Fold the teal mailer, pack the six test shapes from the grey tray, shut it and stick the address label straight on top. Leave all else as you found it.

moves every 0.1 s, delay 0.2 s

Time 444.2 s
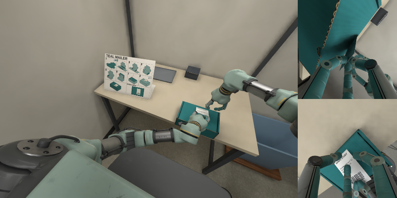C547 R594634359503599515479515404030t500477647i520512647m480512647e604560282 L579638342561544566444466575000t500508646i507497647m495499646e474626303

R488524502
R494519500
R497512499
hold
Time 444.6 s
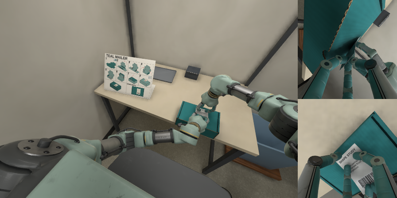C547 R588643361503599515479515404030t500477647i519512646m480512647e598565285 L578639341561545565444467576000t500508646i507497647m495499646e474626302

R499505499500499500500 Lt500488494i483509489m515507490
R499505499 Lt500487493i481510487m517508488
Lt500488494i483509489m515507490
Lt500487492i481510487m517508488
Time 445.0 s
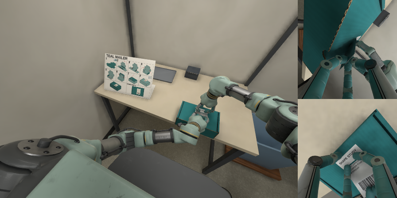C547 R588643362503599515479516403030t500477647i520512646m480512646e597565286 L578639342561545565444466576000t500508646i507497647m495498646e474626303

Lt500485491i480512485m519509486
Rm499500501 Li479512485m520510486
Lt500487492i481511486m517509487
Lt500496496i492504493m506502494
Ri501500502 Lt500506500i504497499m494495500
Lt500510501i509495500m490493501
Li509494500
